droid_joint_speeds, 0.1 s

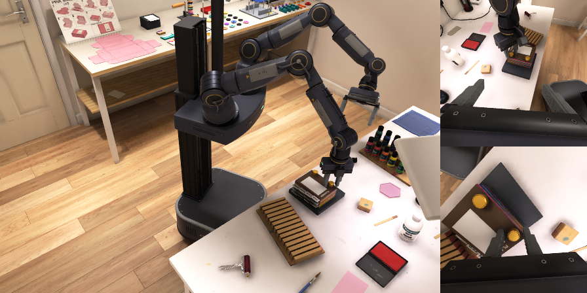R joints -27 77 -59 73 48 55 33, 582 -208 840, 0 0 -100, 88 48 0, 36. L joints -3 54 2 67 28 63 69, 590 16 1013, -6 -72 -69, -98 17 -10, 110. Torso joints 573. Base. Camera 623 -1262 1826, -35 69 -64, 89 45 0

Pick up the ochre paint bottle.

[-0.08, -0.12, -0.05, 0.05, -0.07, 0.09, 0.03, 0.68, 0.00, 0.00, 0.00, 0.00, 0.00, 0.00, 0.00, 0.00, 0.000, 0.000, 0.000, 0.00]
